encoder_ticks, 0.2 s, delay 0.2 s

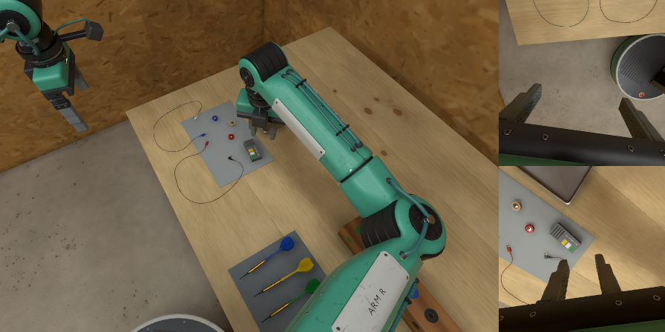R joints 71 40 -63 91 73 -104 53, 652 -256 120, 3 -1 -100, -15 -99 1, 37. L joints 100 32 -86 95 -81 99 -5, 597 123 249, -1 0 -100, -94 -35 1, 110. Torso joints 597. Camera 190 -278 725, 51 7 -86, 9 -100 -2
2856,2505,1336,3081,2881,868,2654,37,3186,2407,1075,3125,1132,3175,1990,110,597

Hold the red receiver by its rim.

2851,2386,1294,2968,2818,940,2557,37,3175,2402,1064,3148,1090,3068,2271,82,597
